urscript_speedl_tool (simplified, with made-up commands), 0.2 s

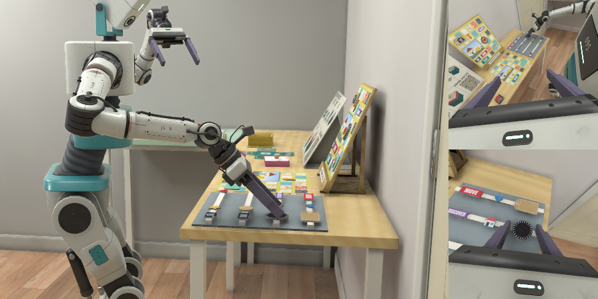R 136 395 1340, 69 72 -1, 0 0 -100, 70. L -162 37 2009, 39 65 -65, -87 2 -50, 128. Base. Camera 1236, 0 18 98, 100 0 0

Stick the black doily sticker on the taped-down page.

right: speedl(in_tool([-0.017, 0.000, 0.020, 0.00, 0.00, 0.00]), a=5)
right: rq_move(116)
left: speedl(in_tool([0.000, 0.000, 0.000, 0.00, 0.00, 0.00]), a=5)
left: rq_move(0)
set_base([0.000, 0.000, 0.00])
